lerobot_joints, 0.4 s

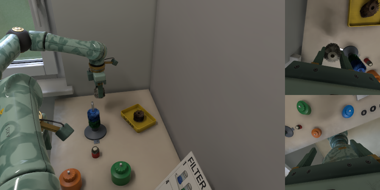R joints 113 3 -80 113 -109 114 -105, 281 47 301, 0 0 -100, 0 -100 0, 110. L joints 80 91 -83 93 119 -95 48, 374 568 130, 0 -1 -100, 28 -96 1, 44. Torso joints 335. Base. Camera 478 -309 786, 9 79 -61, 100 -8 5
{"right_j1.pos": 112.7, "right_j2.pos": 3.0, "right_j3.pos": -80.2, "right_j4.pos": 113.3, "right_j5.pos": -109.0, "right_j6.pos": 114.2, "right_j7.pos": -105.5, "right_grip.pos": 100, "left_j1.pos": 79.6, "left_j2.pos": 90.7, "left_j3.pos": -82.7, "left_j4.pos": 93.5, "left_j5.pos": 118.8, "left_j6.pos": -95.4, "left_j7.pos": 48.0, "left_grip.pos": 40, "t1.pos": 334.5, "forward.pos": 0.0, "left.pos": 0.0, "turn_left.pos": 0.0}

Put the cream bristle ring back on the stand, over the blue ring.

{"right_j1.pos": 112.7, "right_j2.pos": 3.1, "right_j3.pos": -80.2, "right_j4.pos": 113.4, "right_j5.pos": -109.0, "right_j6.pos": 114.1, "right_j7.pos": -105.5, "right_grip.pos": 100, "left_j1.pos": 84.7, "left_j2.pos": 92.1, "left_j3.pos": -73.1, "left_j4.pos": 102.8, "left_j5.pos": 130.3, "left_j6.pos": -115.6, "left_j7.pos": 69.2, "left_grip.pos": 31, "t1.pos": 334.5, "forward.pos": 0.0, "left.pos": 0.0, "turn_left.pos": 0.0}
